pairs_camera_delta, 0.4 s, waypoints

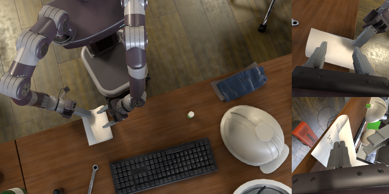R -283 84 1394, 88 31 37, 47 -39 -79, 2. L -198 102 1327, -74 44 50, -40 -90 19, 62. Camera 1418, -1 -21 -98

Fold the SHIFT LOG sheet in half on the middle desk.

R: position x=-8 y=+4 z=+3 rotation rx=-0.5 ry=-1.5 rz=+0.3 grip=-2 | L: position x=+0 y=+0 z=+0 rotation rx=-0.1 ry=-0.1 rz=-0.1
